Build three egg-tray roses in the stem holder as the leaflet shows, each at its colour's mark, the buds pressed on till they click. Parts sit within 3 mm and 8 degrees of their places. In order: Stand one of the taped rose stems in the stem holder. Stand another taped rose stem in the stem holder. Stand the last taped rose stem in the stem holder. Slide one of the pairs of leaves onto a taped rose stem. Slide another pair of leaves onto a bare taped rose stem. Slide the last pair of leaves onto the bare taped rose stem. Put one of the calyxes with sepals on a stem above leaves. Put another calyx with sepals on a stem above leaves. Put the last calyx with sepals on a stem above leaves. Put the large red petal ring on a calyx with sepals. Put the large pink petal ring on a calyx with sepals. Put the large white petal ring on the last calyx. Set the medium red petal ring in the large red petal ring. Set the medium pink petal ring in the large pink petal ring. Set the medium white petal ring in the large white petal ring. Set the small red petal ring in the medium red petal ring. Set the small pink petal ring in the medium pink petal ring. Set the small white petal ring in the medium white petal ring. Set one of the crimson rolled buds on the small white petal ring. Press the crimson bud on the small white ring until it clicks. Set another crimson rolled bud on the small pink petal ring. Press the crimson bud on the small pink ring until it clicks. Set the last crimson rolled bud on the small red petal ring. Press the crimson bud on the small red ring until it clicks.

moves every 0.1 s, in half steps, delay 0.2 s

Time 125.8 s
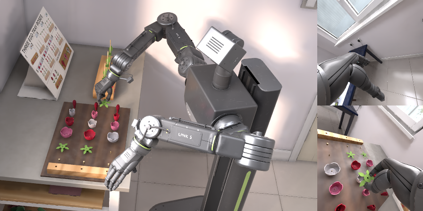C540 R470814620502600496417500444004t513527604i513552605m506538553r492536548l482535543e537752689 L496763470500600500580500560081t513510603i518411604m503410605r489410602l476412586e585710456

R489434627497500497500
R494438630497500497500
R496444631
R497454635498500499500
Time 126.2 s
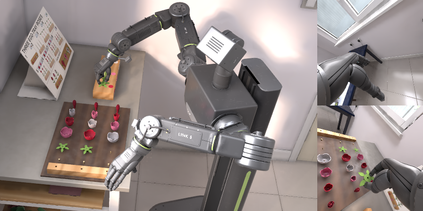C540 R467803641503600494417499445004t513528604i513552605m506537552r492536547l481535543e548741690 L496763470500600500580500560081t513510603i518411604m503410605r489410602l476412586e585710456

R497466635498500499500
R497478627
R496488608500500498500
R499496577500500498500t500508498i501491497
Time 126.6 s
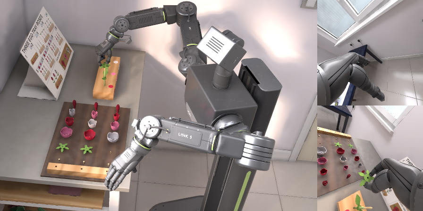C540 R466795663504600492417499445004t513528604i513552605m506537552r492536547l481535543e555740690 L496763470500600500580500560081t513510603i518411604m503410605r489410602l476412586e585710456

R500498541
R502500516
Rt500507498i501493498
Rt500504499i500496499m500500501
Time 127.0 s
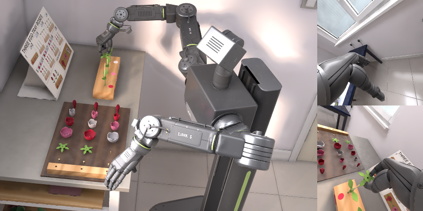C540 R465794678505599491417499445004t513528604i513551605m506537552r492536547l481535543e554743691 L496763471500600500580500560081t513510603i518411604m503410605r489410602l476412586e585710456

Rt500503499i500497499m500500502r500500502l501500501
Rm500500503r500499502l501499502
Rr500499502
Rm500500502r500499502
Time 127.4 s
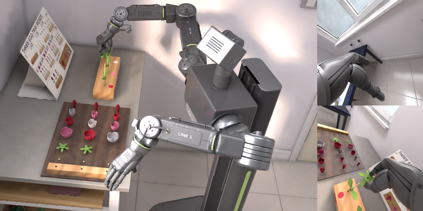C540 R465794679505600492417499445005t513528604i513552605m506537553r492536547l482535543e554743691 L496763470500600500580500560081t513510603i518411604m503410605r489410602l476412586e585710456

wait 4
R503498497
hold
hold
hold
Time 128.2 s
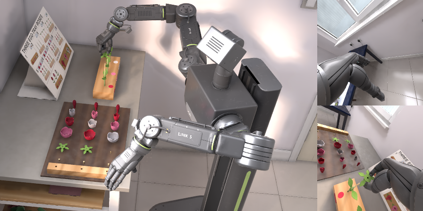C540 R465794679505600492417500445005t513528604i513552605m506537556r492535550l482534545e554743691 L496763470500600500580500560081t513510603i518411604m503410605r489410602l476412586e585710456

R502510500496496501500
R501522498494494501500
R501532498492492502500
R501534498492494502500
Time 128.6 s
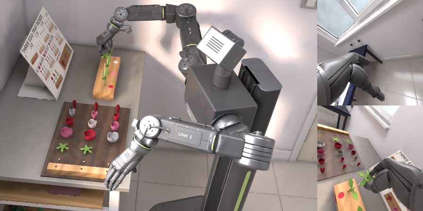C540 R465795678505599491417499444005t513528604i513552605m506537556r492535550l482534545e554743691 L496763470500600500580500560081t513510603i518411604m503410605r489410602l476412586e585710456

R502530500
R502524500498498500500
R504520499
R501516498
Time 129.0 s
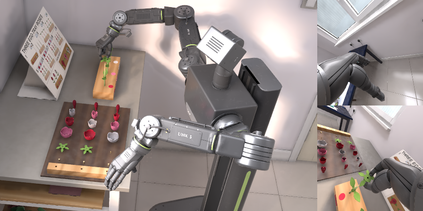C540 R465800678504599487419496442005t513528604i513552605m506537556r492535550l482534545e553745691 L496763470500600500580500560081t513510603i518411604m503410605r489410602l476412586e585710456

R502514500
R502510500
R504506499
hold
